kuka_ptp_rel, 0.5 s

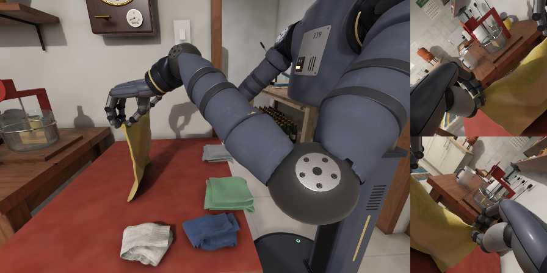R joints 35 22 -29 113 16 -75 26, 612 -114 1032, 37 9 -92, 90 21 39, 1, tips 17 43 122, 22 60 126, 4 59 126, -12 53 122, -28 55 109. L joints 45 26 -44 111 16 -74 40, 612 79 1031, 37 -9 -92, -90 21 -38, 2, tips 17 -43 121, 21 -59 125, 4 -60 125, -12 -54 121, -28 -56 110. Torso joints 734. Base. Camera 417 548 1161, -1 -94 -35, -100 2 -3

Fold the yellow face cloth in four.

R: PTP_REL {A1 -8.88, A2 3.17, A3 -1.55, A4 7.31, A5 -4.52, A6 2.00, A7 3.51}
R: GRIP(0.0)
L: PTP_REL {A1 -7.36, A2 3.07, A3 -2.40, A4 7.18, A5 -5.97, A6 0.46, A7 4.37}
L: GRIP(0.0)
